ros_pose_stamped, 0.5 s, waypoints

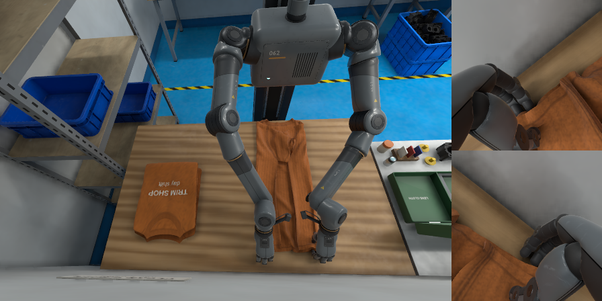R 715 -100 18, -6 -1 -100, 100 -1 -6, 41, tips 17 20 123, 26 78 125, 6 76 124, -15 74 121. L 707 98 16, -6 0 -100, -100 1 6, 25, tips 17 -30 121, 26 -70 123, 6 -74 123, -15 -73 121. Base. Camera 770 -189 957, -48 -8 -87, -2 100 -8
right_pose: {position: {x: 0.7149, y: -0.1001, z: 0.0181}, orientation: {x: -0.709, y: -0.705, z: 0.025, w: 0.019}}
right_gripper: {position: 0.0406}
right_thumb: {thumb_x: 0.0168, thumb_y: 0.0199, thumb_z: 0.1232}
right_index: {index_x: 0.0263, index_y: 0.0776, index_z: 0.1247}
right_middle: {middle_x: 0.0056, middle_y: 0.0764, middle_z: 0.1242}
right_ring: {ring_x: -0.0150, ring_y: 0.0737, ring_z: 0.1212}
left_pose: {position: {x: 0.7074, y: 0.0984, z: 0.0163}, orientation: {x: 0.703, y: -0.710, z: -0.021, w: 0.024}}
left_gripper: {position: 0.0251}
left_thumb: {thumb_x: 0.0174, thumb_y: -0.0302, thumb_z: 0.1215}
left_index: {index_x: 0.0256, index_y: -0.0697, index_z: 0.1232}
left_middle: {middle_x: 0.0056, middle_y: -0.0738, middle_z: 0.1234}
left_ring: {ring_x: -0.0149, ring_y: -0.0727, ring_z: 0.1211}
base: {forward: 0.0000, left: 0.0000, turn_left: 0.000}

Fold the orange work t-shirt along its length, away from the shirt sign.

right_pose: {position: {x: 0.7072, y: -0.1003, z: 0.0124}, orientation: {x: -0.707, y: -0.706, z: 0.037, w: 0.028}}
right_gripper: {position: 0.0000}
right_thumb: {thumb_x: 0.0194, thumb_y: 0.0501, thumb_z: 0.1159}
right_index: {index_x: 0.0239, index_y: 0.0545, index_z: 0.1207}
right_middle: {middle_x: 0.0056, middle_y: 0.0621, middle_z: 0.1221}
right_ring: {ring_x: -0.0137, ring_y: 0.0645, ring_z: 0.1212}
left_pose: {position: {x: 0.7016, y: 0.0994, z: 0.0114}, orientation: {x: 0.703, y: -0.710, z: -0.032, w: 0.032}}
left_gripper: {position: 0.0089}
left_thumb: {thumb_x: 0.0174, thumb_y: -0.0374, thumb_z: 0.1207}
left_index: {index_x: 0.0249, index_y: -0.0629, index_z: 0.1230}
left_middle: {middle_x: 0.0056, middle_y: -0.0669, middle_z: 0.1234}
left_ring: {ring_x: -0.0138, ring_y: -0.0659, ring_z: 0.1211}
